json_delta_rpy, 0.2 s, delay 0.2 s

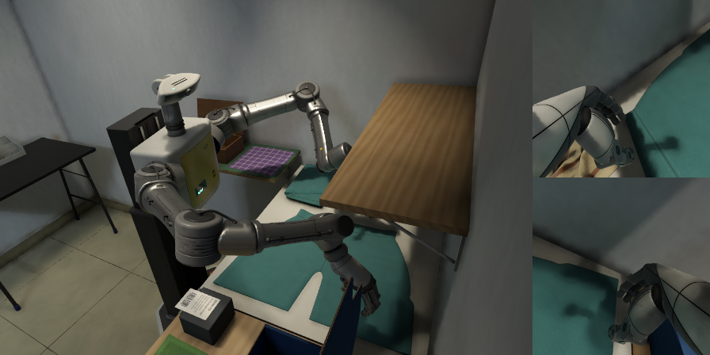R 723 -279 104, -1 -1 -100, 90 -44 0, 50, tips 13 18 134, 25 84 135, 6 84 135, -11 85 131. L 713 138 103, -1 0 -100, -99 11 1, 50, tips 13 -18 134, 25 -84 135, 6 -84 135, -11 -85 131. Base. Camera 768 -941 904, -33 79 -52, 94 33 -10

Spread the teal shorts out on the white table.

{"right": {"position": {"x": 23.0, "y": -7.1, "z": -12.7}}, "left": {"position": {"x": 13.2, "y": -2.0, "z": -13.7}, "rotation": {"roll": 0.1, "pitch": 0.3, "yaw": -0.8}}}
